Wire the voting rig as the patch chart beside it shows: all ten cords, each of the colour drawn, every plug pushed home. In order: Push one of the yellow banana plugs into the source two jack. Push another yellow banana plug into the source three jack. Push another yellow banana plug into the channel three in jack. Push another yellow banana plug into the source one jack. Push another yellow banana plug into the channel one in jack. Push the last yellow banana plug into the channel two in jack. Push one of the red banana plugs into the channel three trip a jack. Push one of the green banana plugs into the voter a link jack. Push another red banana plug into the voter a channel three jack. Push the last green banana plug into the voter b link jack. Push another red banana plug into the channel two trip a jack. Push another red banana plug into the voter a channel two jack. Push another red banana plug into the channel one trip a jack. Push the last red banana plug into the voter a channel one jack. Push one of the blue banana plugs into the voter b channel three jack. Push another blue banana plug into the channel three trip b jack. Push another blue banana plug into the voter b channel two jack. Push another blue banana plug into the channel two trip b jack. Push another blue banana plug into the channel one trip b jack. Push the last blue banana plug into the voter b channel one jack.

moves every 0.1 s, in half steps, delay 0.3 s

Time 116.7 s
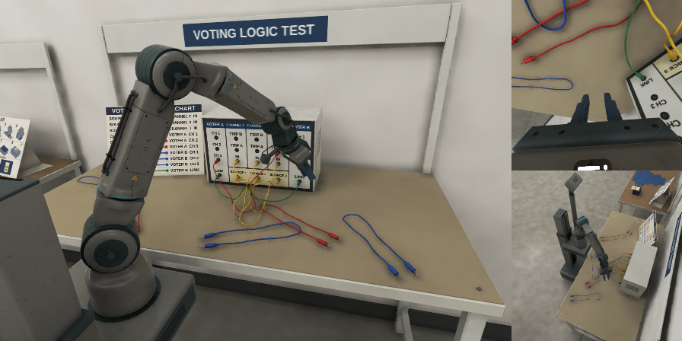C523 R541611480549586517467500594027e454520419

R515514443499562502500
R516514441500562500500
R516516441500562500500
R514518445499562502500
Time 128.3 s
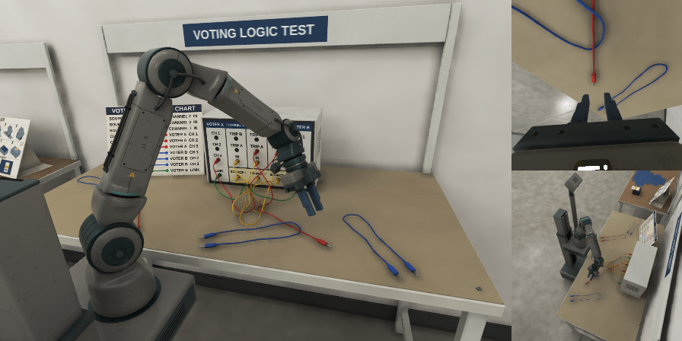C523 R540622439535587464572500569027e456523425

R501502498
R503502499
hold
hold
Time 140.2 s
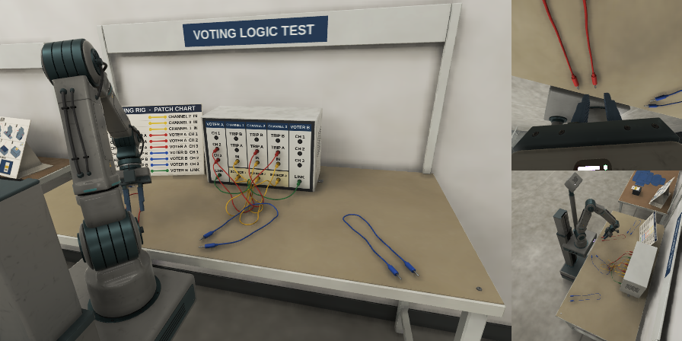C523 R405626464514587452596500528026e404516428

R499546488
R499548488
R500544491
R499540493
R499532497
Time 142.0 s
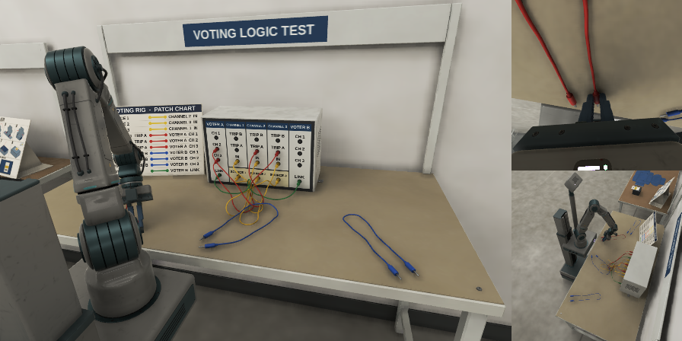C523 R404640462515587452596500529010e399519436

R537428529500460500500
R552444535500446500500
R561460539498438499500
R564468543499434497500
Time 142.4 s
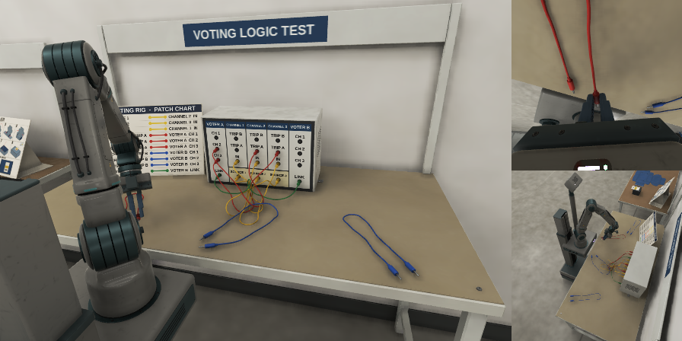C523 R408627465521587455591500542010e404516428

R564470543501434498500
R562472542503434499500
R563472540500436500500
R562474542500436500500
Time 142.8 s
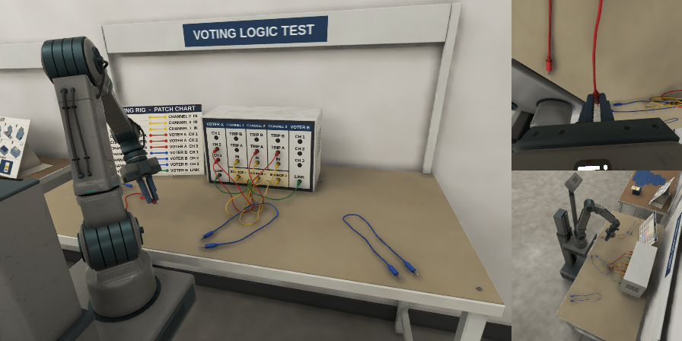C523 R420620473538586468564500577010e407514424

R562474542501436498500
R560474541503434499500
R560476541503434499500
R562478542500436500500
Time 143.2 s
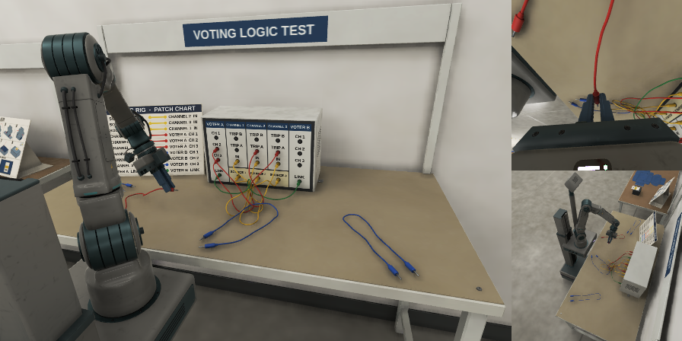C523 R432614482549586487524501597010e411512418

R562478542500436500500
R559478543503434499500
R559480543503434499500
R559480543503436499500
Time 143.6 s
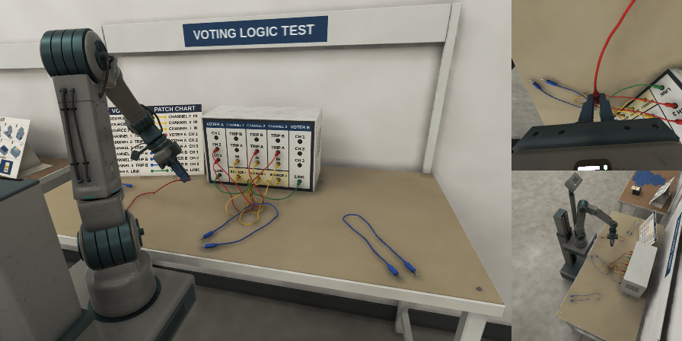C523 R444610490549587509480501598010e416511411

R557482542500438500500
R555484538500440500500
R551486537500442500500
R547486535503446499500
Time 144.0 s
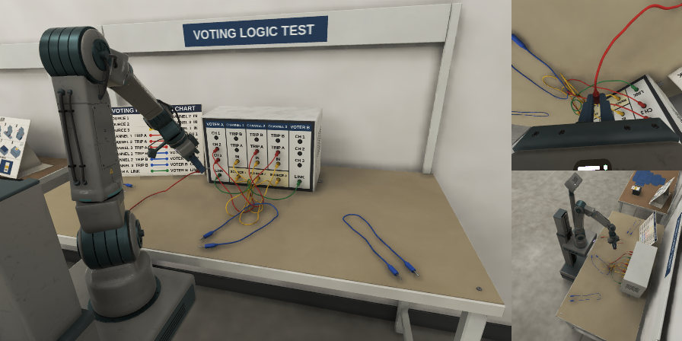C523 R456606499540587530440500580010e419510406

R545486531503450499500
R547488537501454498500
R548492551501454498500
R546498561501460498500
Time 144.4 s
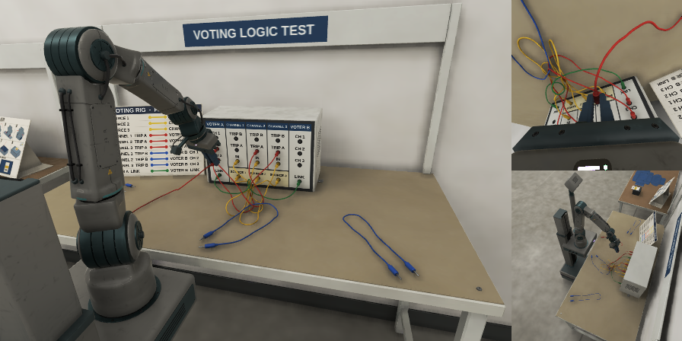C523 R465603506526587543415500552010e420511409

R537506565501474498500
R523510561500486500500
R513510542
R505504521
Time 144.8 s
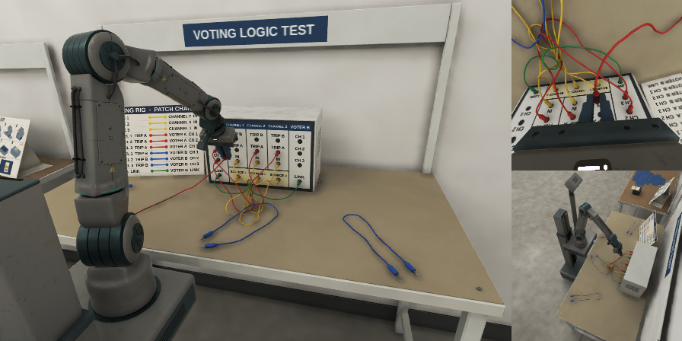C523 R474603517515587548404500529010e422513422

R502500505
R501500503
hold
hold
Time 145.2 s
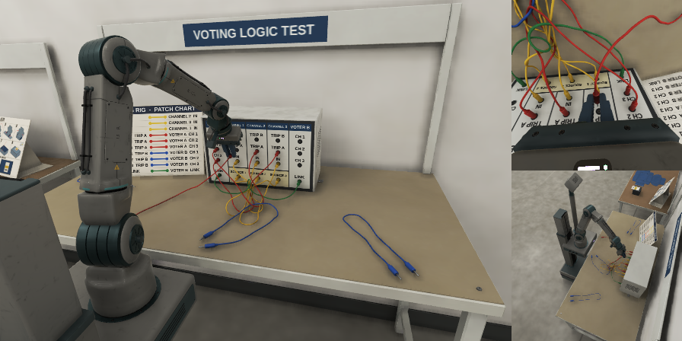C523 R476604523513587548404500527010e424515428

hold
R501500512497500501500
R504498524495500502500
R508500533
R509500531497500501500
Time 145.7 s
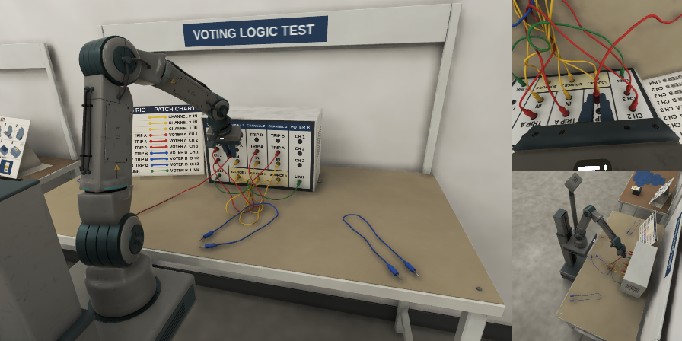C523 R476604523513587548404500527010e424515429

R508500524
R507502521
R505502521
R507500521
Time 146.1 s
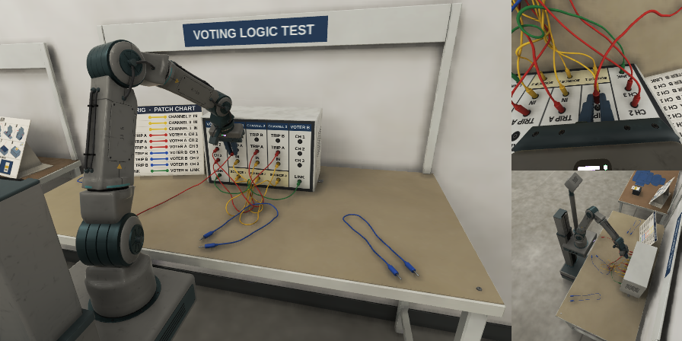C523 R477604529513588545404500527010e424518436

R506498523
R506500528
R505500525
R507500526
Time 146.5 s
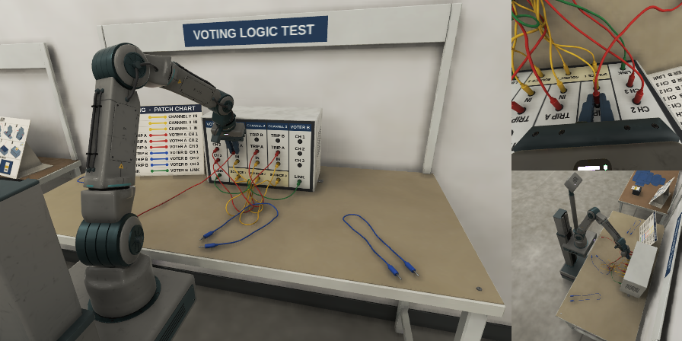C523 R478605533512588545404500527010e425520439

hold
hold
R502500510
R501500503
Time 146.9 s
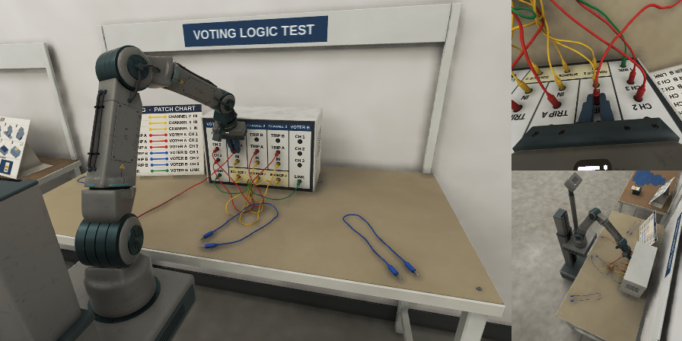C523 R479605534512589544404500527010e426521442

R500500500
R498500499
hold
hold
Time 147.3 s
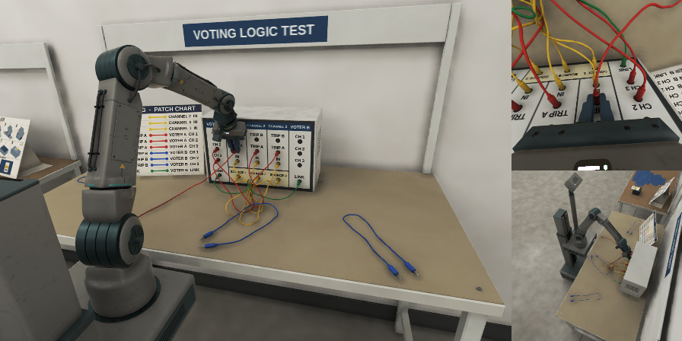C523 R479605534513588545404500527010e425520440

R498498499500498500517
hold
hold
hold
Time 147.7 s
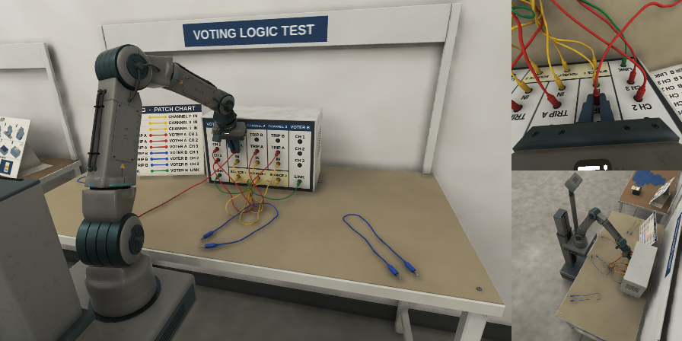C523 R479605534513588545404500527027e425520440

R499498497
R495484482
R487468462500504500500
R472456439500514500500
R457458429500528500500
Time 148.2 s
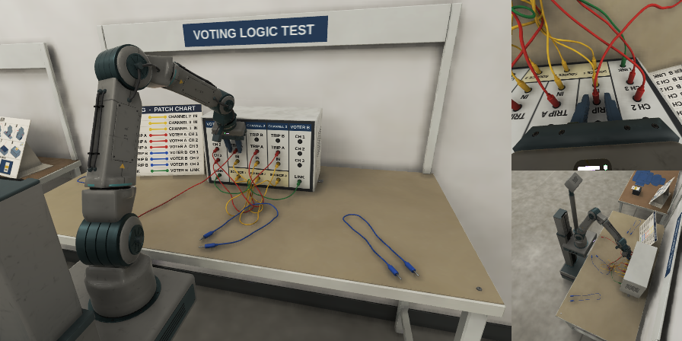C523 R478604534512588546403500526027e425519439

R445476435500544500500
R441496444500556500500
R440510455499560502500
R439514456497562501500
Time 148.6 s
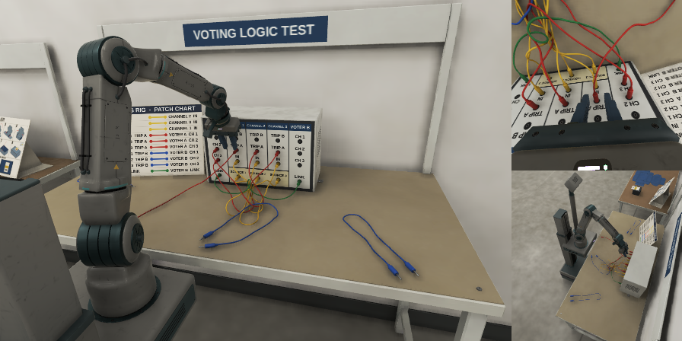C523 R473596522518588544408500538027e419513423

R439514456498564499500
R437516455498566499500
R437514455500566500500
R439516456500566500500
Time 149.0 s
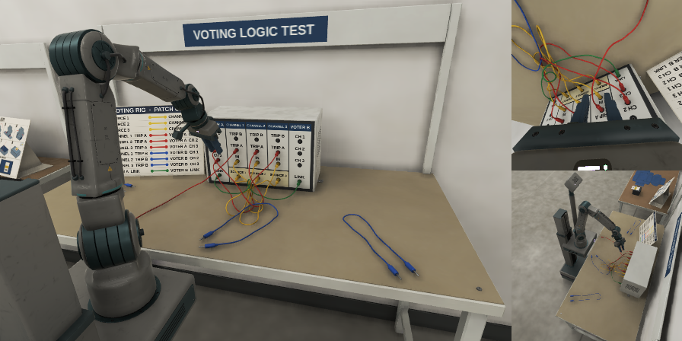C523 R461598512534588533431500572027e415512416

R437516455500566500500
R435518455498566499500
R435518455498564499500
R435520455497564501500
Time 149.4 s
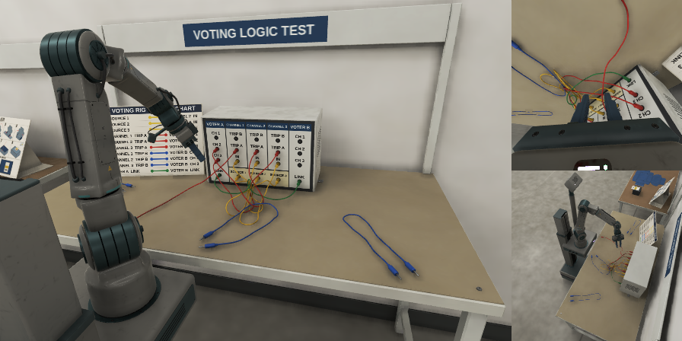C523 R449601504546587515469500595027e412512416

R437518455499564502500
R435520455500566500500
R435520455498566499500
R435522456498564499500
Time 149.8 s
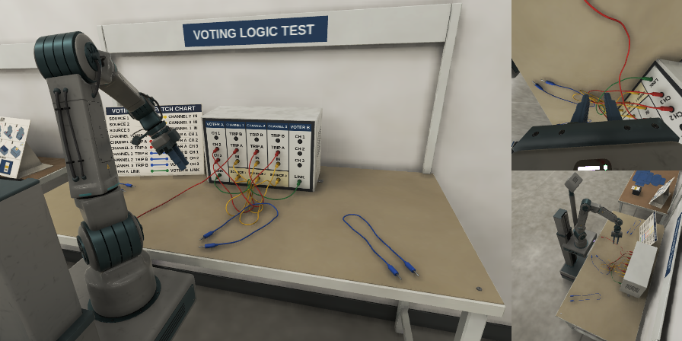C523 R436604494548587494513500599027e406513420

R435522456497564501500
R435524456499564502500
R435524456500566500500
R435524456500566500500
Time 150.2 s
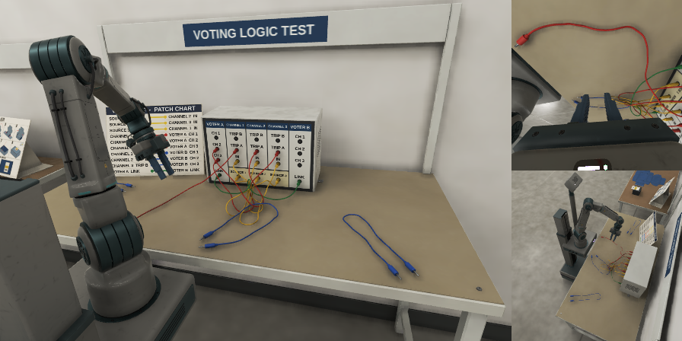C523 R423608485542587473555500584027e400515424

R435524456497564501500
R435524456497564501500
R442524460497558501500
R449522463500552500500e484502492
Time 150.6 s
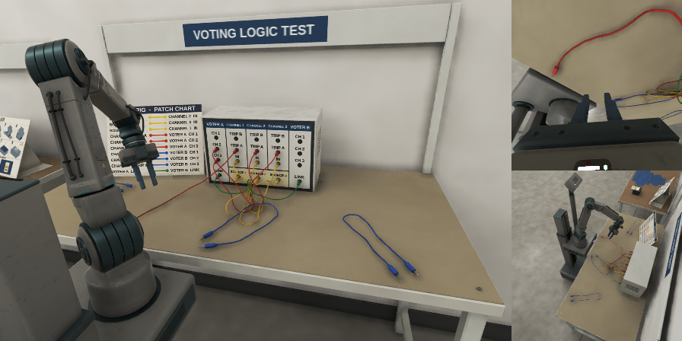C523 R410613476526587458586499552027e397516426

R454524466500546500500e455508487
R457534461500540500500e435514483
R464544460500534500500e433518487
R479536470500520500500e452516494
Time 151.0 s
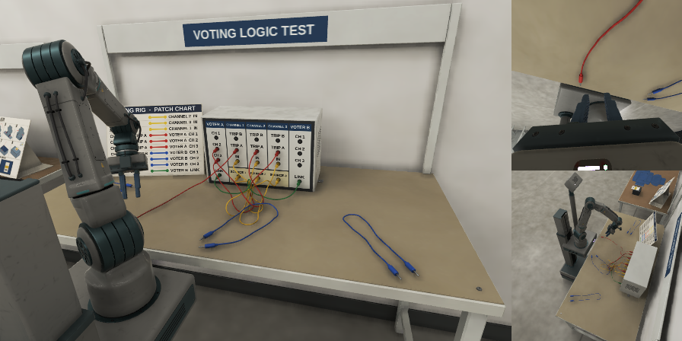C523 R399618468508587451599500515027e392517425

R494522486e470512498
R500510496e480508499
Re482506500
R501500498499500502500
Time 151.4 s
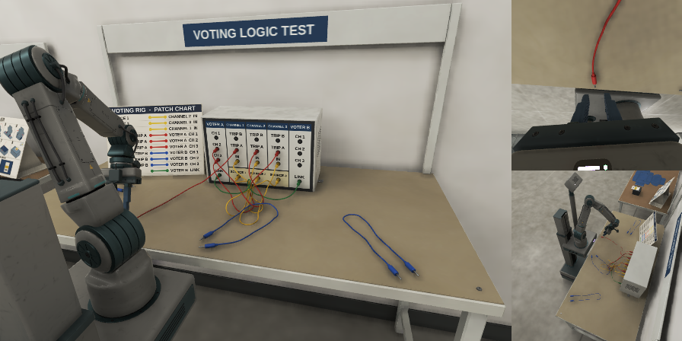C523 R393625461498587450600499496027e382520423

hold
hold
hold
hold
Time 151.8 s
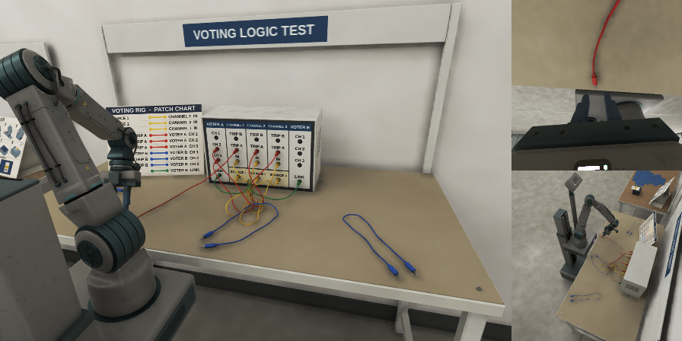C523 R393626461498586450600500496027e380521423

R498516495e479512503
R497532492e456524507
R495546488e443534512
R496548489e444536514
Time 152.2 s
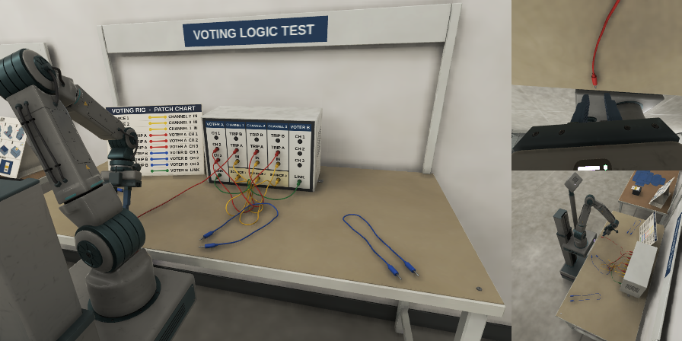C523 R393627461498586450600500496027e379521423

R498546490e456530516
R498538495e471522517
R500530496
R499522497
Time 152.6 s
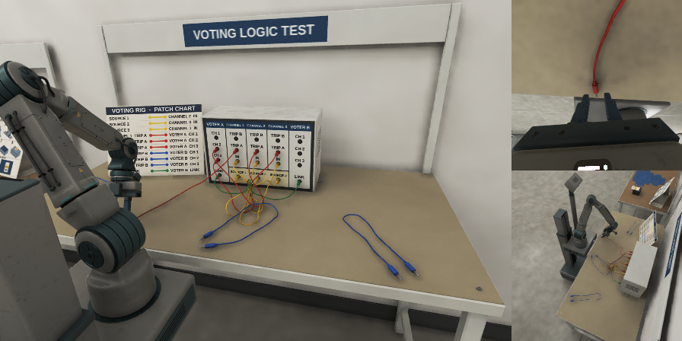C523 R392636458498586449600500496027e368528426

R500514500
R500508500
hold
hold
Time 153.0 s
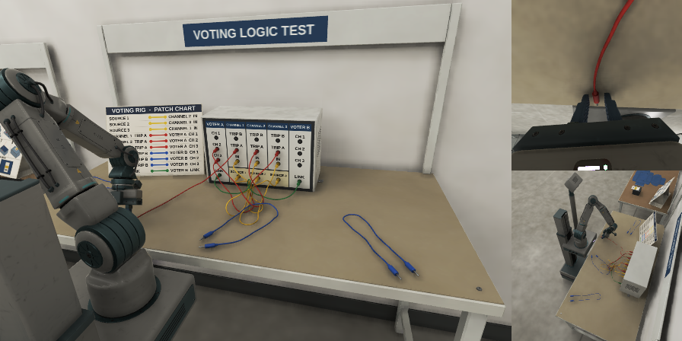C523 R392640458498586449600500496027e366531428

R500508500502500501473
hold
hold
hold
R496494500
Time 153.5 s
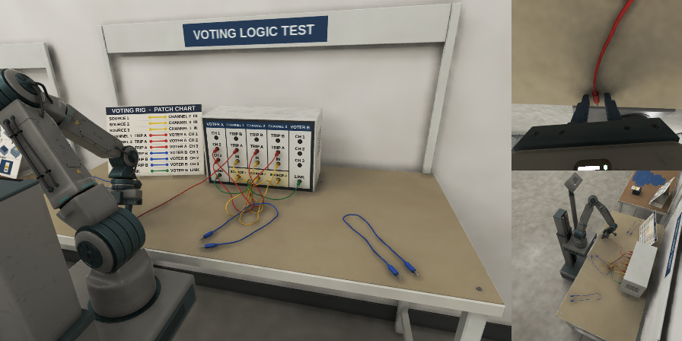C523 R393640458498586450600500495010e366531428

R496472503
R504444509500492500500e503484466
R516422517500478500500e503484463
R527426527500462500500
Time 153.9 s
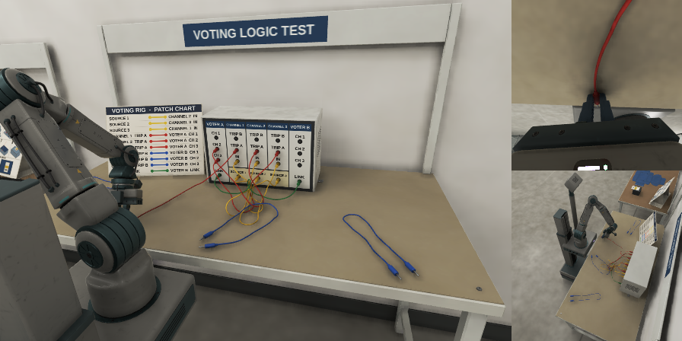C523 R392638458498586450600500496010e367529427

R540440536500450500500
R549454540500440500500
R548462542498436499500
R548466542501436498500
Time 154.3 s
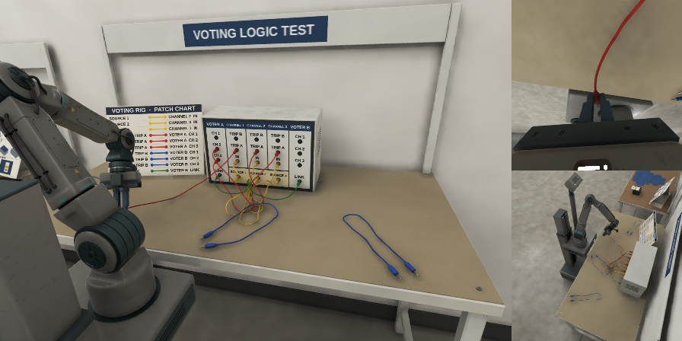C523 R397624463509587451598500518010e369526421

R550468543501438498500
R548468542500438500500
R548468542500438500500e545476486
R548468542500436500500
